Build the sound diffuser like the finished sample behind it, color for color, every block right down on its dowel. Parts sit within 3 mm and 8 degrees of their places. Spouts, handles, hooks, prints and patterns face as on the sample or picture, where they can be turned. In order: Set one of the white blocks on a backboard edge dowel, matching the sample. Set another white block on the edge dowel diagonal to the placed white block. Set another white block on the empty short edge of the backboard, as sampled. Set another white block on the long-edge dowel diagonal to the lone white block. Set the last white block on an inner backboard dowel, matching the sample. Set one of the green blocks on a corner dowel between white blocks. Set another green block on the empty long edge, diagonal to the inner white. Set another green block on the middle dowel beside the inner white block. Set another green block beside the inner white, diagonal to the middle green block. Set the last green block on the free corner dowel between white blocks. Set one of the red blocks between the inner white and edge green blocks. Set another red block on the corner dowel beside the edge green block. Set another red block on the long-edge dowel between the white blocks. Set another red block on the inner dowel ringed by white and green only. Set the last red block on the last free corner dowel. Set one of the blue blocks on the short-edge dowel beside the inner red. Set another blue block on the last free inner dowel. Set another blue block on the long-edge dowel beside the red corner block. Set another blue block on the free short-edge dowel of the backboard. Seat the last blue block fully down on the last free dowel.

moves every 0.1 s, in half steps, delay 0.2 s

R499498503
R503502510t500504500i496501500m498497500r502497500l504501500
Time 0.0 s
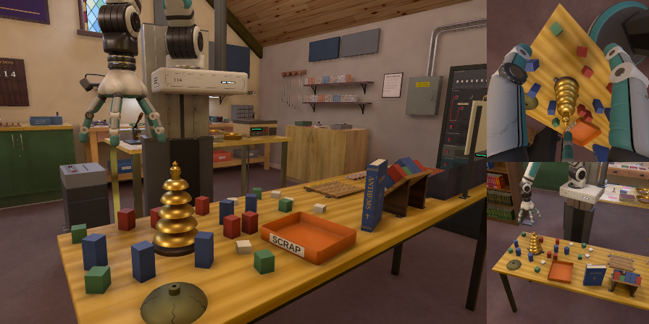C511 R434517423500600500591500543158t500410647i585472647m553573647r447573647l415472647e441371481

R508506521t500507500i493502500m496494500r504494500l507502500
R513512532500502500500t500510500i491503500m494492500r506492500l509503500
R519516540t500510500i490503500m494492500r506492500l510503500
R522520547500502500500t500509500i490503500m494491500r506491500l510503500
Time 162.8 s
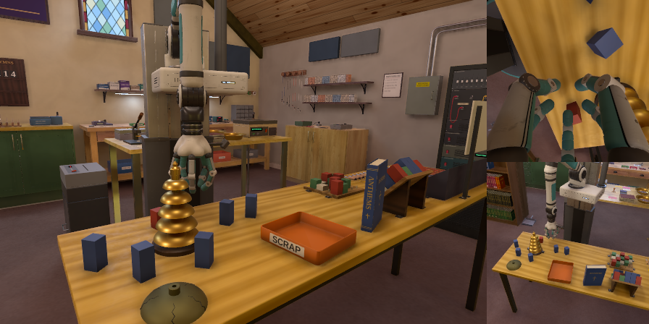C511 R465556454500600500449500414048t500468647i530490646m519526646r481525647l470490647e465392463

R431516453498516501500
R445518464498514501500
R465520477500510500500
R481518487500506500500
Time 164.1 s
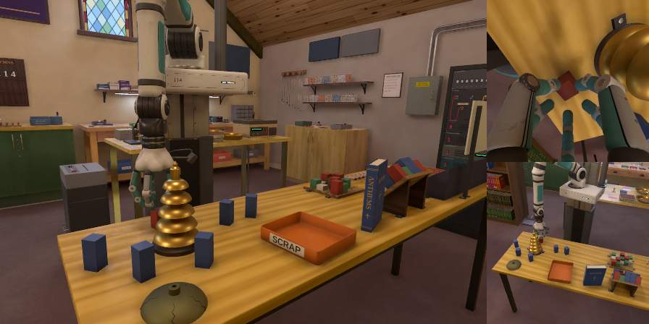C511 R445563440500600500435500424048t500468647i530490646m519526646r481525647l470490647e445400456

hold
R501510502
R501522502
R501524502
R500520500t500502500i499501500m499499500r501499500l502501500
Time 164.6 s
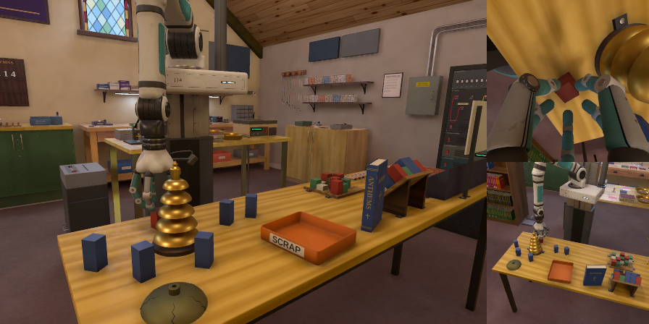C511 R445565441500600500435500424048t500468647i530490646m519526646r481525647l470490647e445401456

R498512501t500505500i496502500m497496500r503496500l505502500
R498506501t500505500
Rt500505500i496501500m497496500r503496500l505502500
Rt500505500i496501500m497496500r503496500l505502500
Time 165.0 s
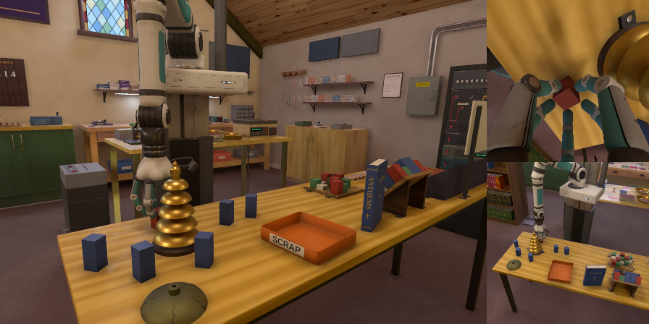C511 R445569440500600500435500424043t500471647i528491646m517524646r483524647l473491647e445405454

Rt500505500i496501500m497496500r503496500l505502500
Rt500501500i496501500m497496500r503496500l506502500
Ri495501500m501500500r500500499l501500499
Ri495501500m501500499
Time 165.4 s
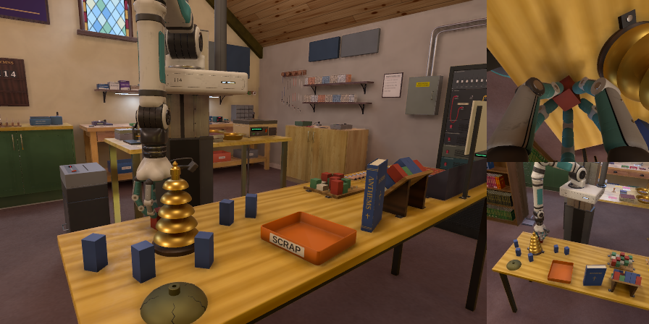C511 R445569440500600500435500424034t500475648i524492647m515521647r486520647l477493647e445406453

R502496504t500513494i487504493m492488493r508487493l516505492
R506482508499502498500t500522489i476508484m483477484r517476484l529509483
R515464513t500522488i475508483m483477484r517476484l529509482
R536460529500502500500m487479486r513477485l528508483
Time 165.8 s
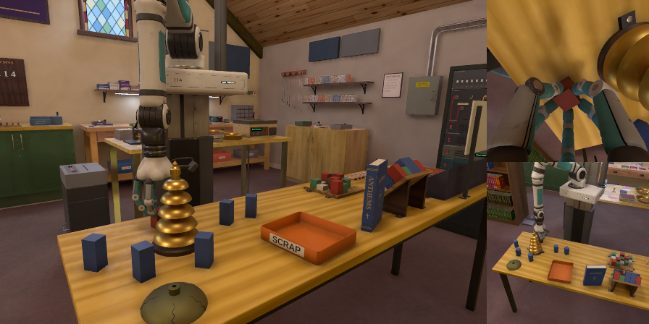C511 R445569441500600500435500424031t500476647i521493647m513519646r487519646l478494647e445405454

R557466546500502500500m492479488r508478487
R568472554500502500500m493479488r506477487l528507483
R571478555500502500500m494478488
R576480557500504500500
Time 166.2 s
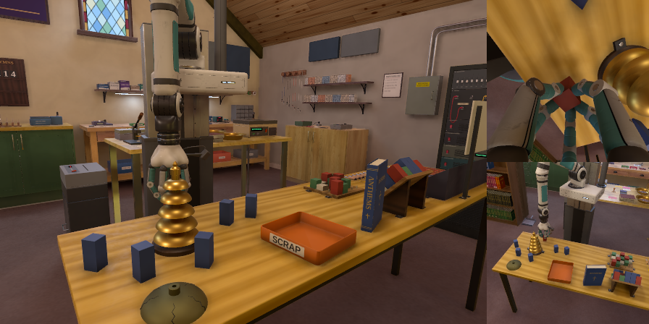C511 R455561448500600500433500425026t500477647i521494646m508518645r492518645l479494646e452398458

R582480560i475507484m495478488r505476487
R587482565501502497500
R587484565501504497500t500524486i472508480m493475485r506473484l531508479
R587484565t500527483i469510477m492472482r508471481l534510475
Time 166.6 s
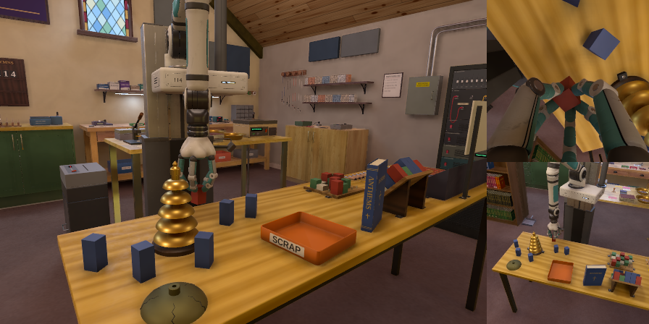C511 R473557461499600500432499427026t500476647i521493646m509518645r492518645l479494647e469393463

R587486565500504500500t500529482i466511474m490470480r509468479l537511472
R587488565t500529481m491470480
R588488562500502500500t500528482r508468479
R588486560501504497500m492470480
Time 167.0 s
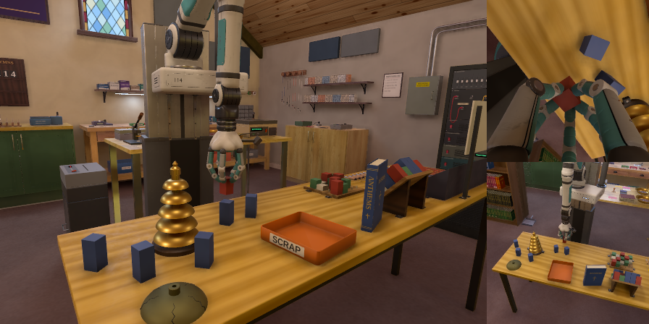C511 R493554475499600500430499429026t500476647i521494646m508518644r492518645l479494646e489390475

R592486558501504497500
R593486555i466511474m493470481r507468480
R595486554500502500500
R598486553500504500500t500529482i466511473m494469481r505468480l537511471
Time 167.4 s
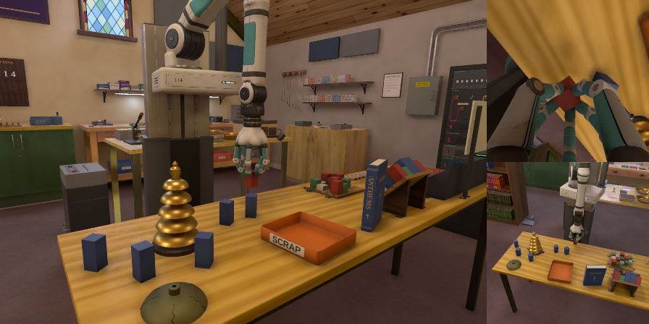C511 R512552489500600500428500431026t500476647i521494646m508518644r492518645l479494646e504388492

R598486553500504500500
R595488554500504500500
R594490553501504497500t500527483i469510476m498472484r502470483l535510474
R596492552501504497500t500522488i474508483m503477490r497475489l529509481
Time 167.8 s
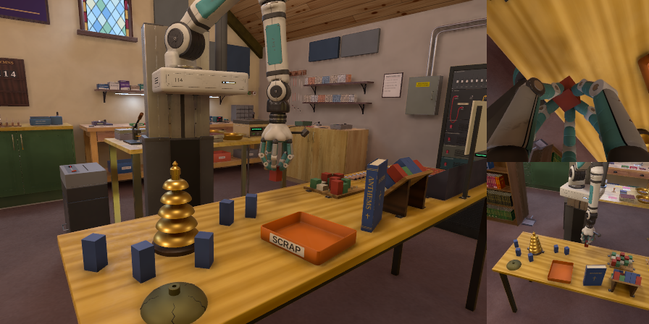C511 R534549500499600500426499432026t500476647i521494646m509518645r492518645l479494646e512387507

R595490550502504499500t500523487i473509481m503475489r498473488l530509480
R597490549500504500500t500522488i474508482m503476490r497475489l529509481
R598492546t500524486
R598492546501502497500
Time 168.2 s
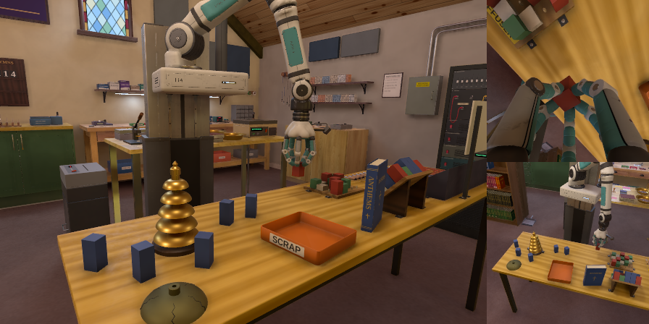C511 R556548511499600500424499434026t500476647i521493646m509517645r491518645l479494647e518390518

R598492546501504497500l529508481
R599492544502504499500
R599492544500504500500
R600496543
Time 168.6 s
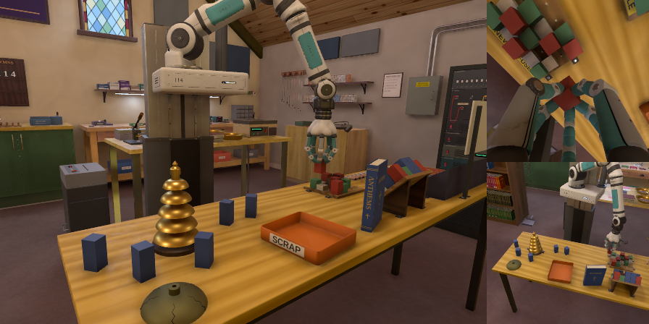C511 R578546522500600500423500436027t500476647i521493646m510517645r491518645l479494647e523396526

R600500543501502497500
R597504540501504497500t500525485i472509480m502475488r498474487l531509479
R592510540t500528483i469510477m500473486r500471485l534510476
R581520534499502498500t500525485i472509480m502475489r498474488l531509479
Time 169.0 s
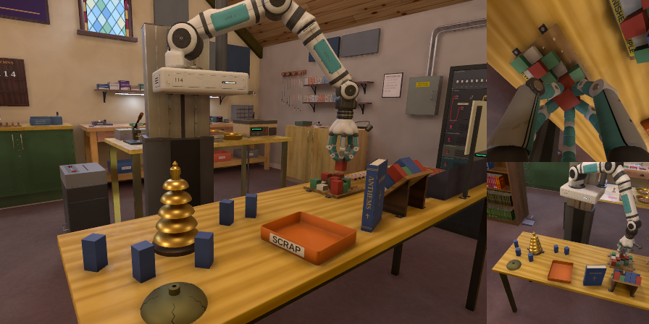C511 R601546531500600500421500438026t500476647i521493646m510517645r491518645l479494647e529408532

R564528527501502497500t500524486l531508479
R542530518501502497500t500526484i469510477m500473486r500471485l534509476
R520528510t500529481i466511473m498470483r502469482l537510472
R506518504t500527483i468510476m500472485r500470484l535510474
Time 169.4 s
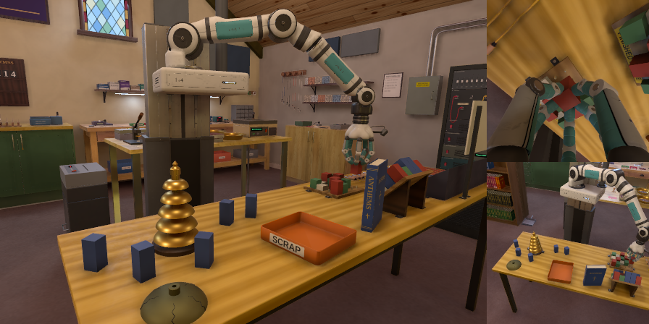C511 R618552538500600500420500440026t500476647i521493646m509517645r491518645l479494647e535426536

Rt500522487i473508482m503477490r497476489l529508481
hold
Rt500523487
Rt500526485l530507481
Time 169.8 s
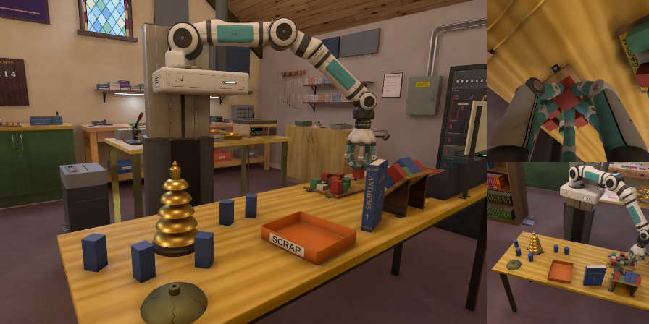C511 R620556538500600500420500440026t500476647i521493646m510517645r491518645l479494647e536434536

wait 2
R494496501t500524486m503478491r497476490
hold
R496498500500502500500
R498498501t500526485
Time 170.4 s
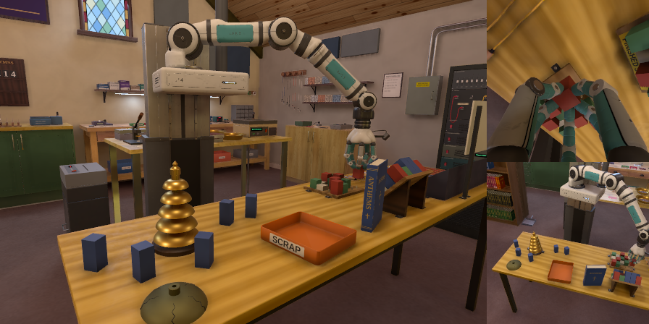C511 R619555538500600500420500440027t500476647i521493646m510517645r491518645l479493647e536433536

R498496501500500500500
R498498501
R498502501502500499500
R498508501504502500500
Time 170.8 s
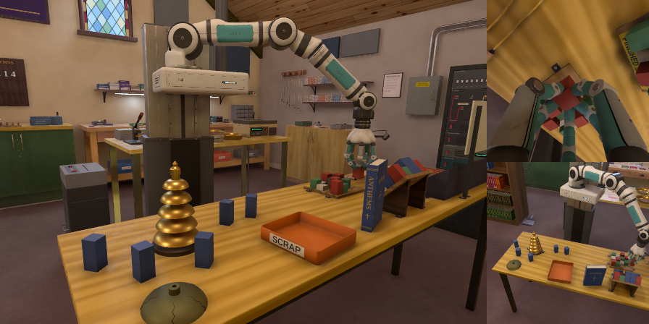C511 R619555538500600500420500440027t500476647i521493646m510517645r491518646l479493647e536433536

R497510499
R497514499
R498526501t500525485i472507481l530507480
R494538501
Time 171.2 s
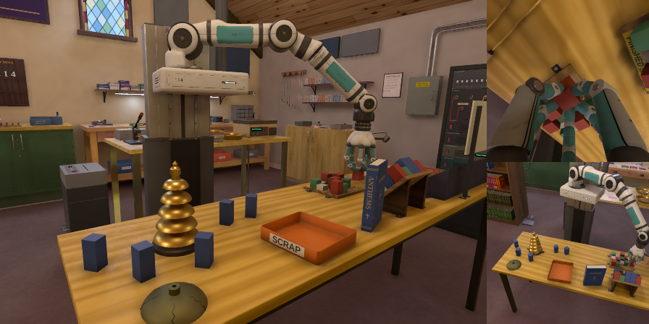C511 R619558538500600502419501441027t500476647i521493646m510517645r491518646l479493647e536435536

R496530500
R498520501
R496518502
R494524501t500526484i471508480m503477490r498475489l532507479
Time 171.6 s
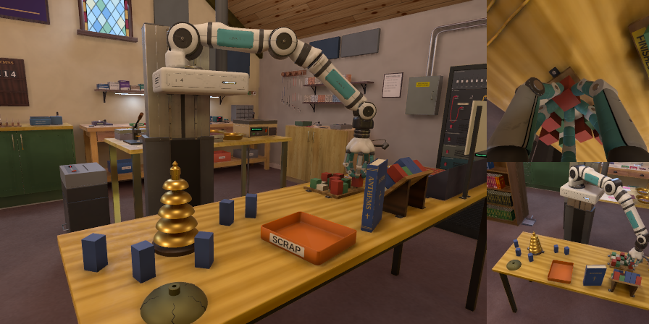C511 R619565538500600502419501441027t500476647i521493646m510517645r491518646l479493647e536441536

R494530501t500528483i468509476m501474487r500473486l535508475
R494534501t500529481i465510473m499472485r502470483l537510471
R494528501t500528482i467511475m483472476r517471475l536512472
R494528501t500528483l536511473
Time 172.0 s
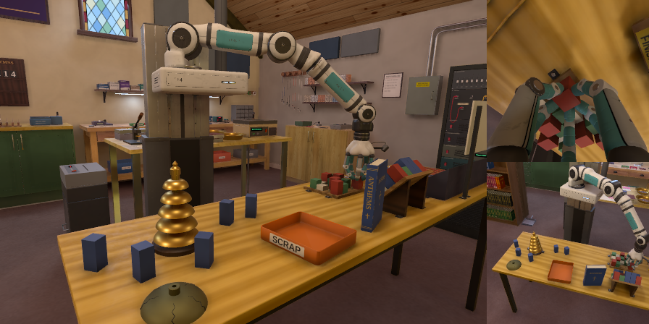C511 R619567538500600502419501441026t500476646i520493645m509518645r491518645l479494646e536445536

Ri467510476
hold
R493524499t500519490i476507486m489478486r512478485l527507484
R493518499t500506498i492502497m497493497r503493497l509502497
R494512501t500499500i500500501m501500500r499500500l500499500
R496506500i500499500
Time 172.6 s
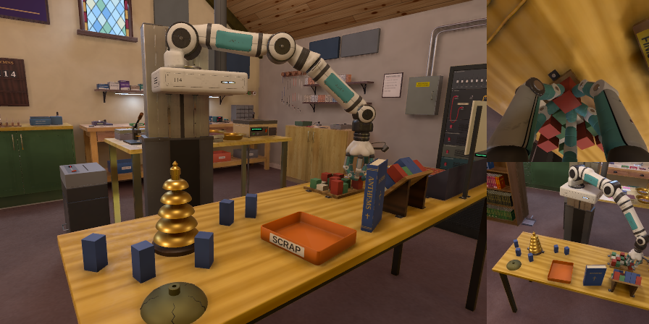C511 R619567539501600502419502441026t500478645i521495645m507519644r494519645l479496646e536446536

R496500500t500499499i500499499m501500499r499500499l500499499
R496492500i500499499m501500500r499500500l500499500
R498490501t500498499i502498499m502502500r498502500l498499499
R498490501t500497500i503498499m502503500r497503500l497498499
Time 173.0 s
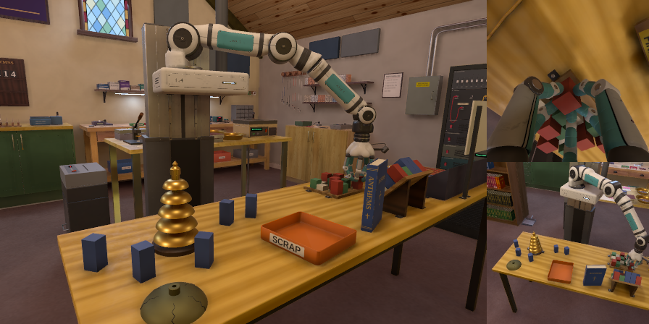C511 R619568539500600502419501441031t500475646i523495646m508521645r493521645l477495646e536446536

R498488501t500497500m502503500l497498499
R496472500497500499500t500499500i501500500m502501500l498499500
R491456495496500500500t500499500i502499501m504501501r496501501l497498501
R476446478t500499501i502498502m505500501r495500501
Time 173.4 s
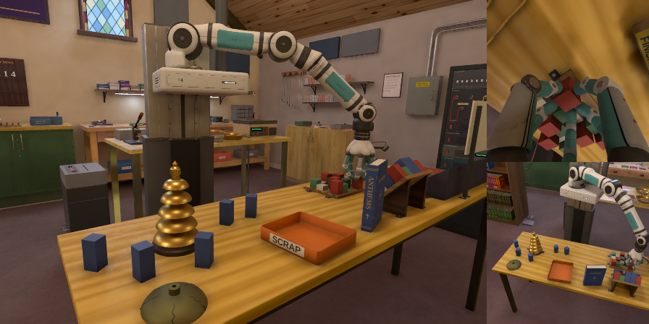C511 R619566539500600502419501441037t500472646i525493644m510524645r490524645l474494645e536444536

R454448460500498500500t500497501i504498502m507502502r493502502l496497501
R437452442500496500500t500497501i503498501r495502501
R428460433r496502501
R423466428i502499500m502501500
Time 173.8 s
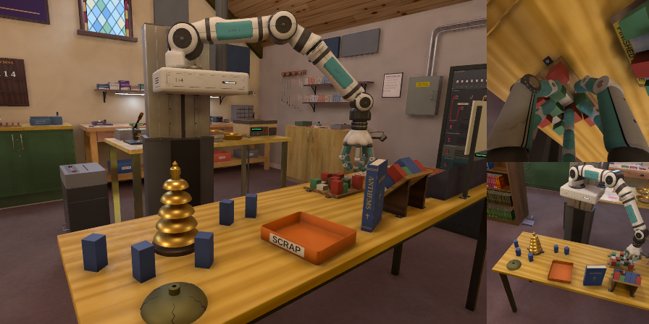C511 R613555532501600500420501440043t500470646i528491646m516524646r484525646l471491646e535428534

R423470426501498502500t500499500r499500500
R423472426
R423474426498496501500
R422474429
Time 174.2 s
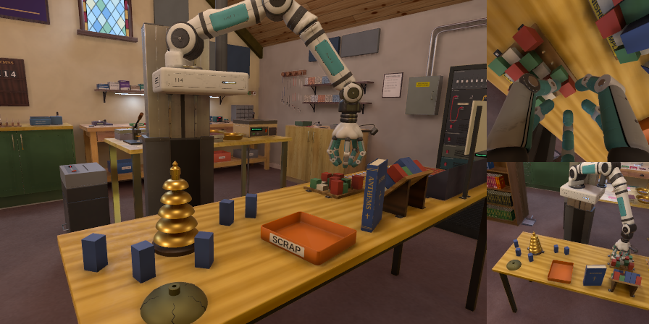C511 R596548516500600501421501439047t500469647i530490646m518526646r482526647l470490647e530410525

R422474429
R423476426500498500500
R423476426
R421476427499498503500
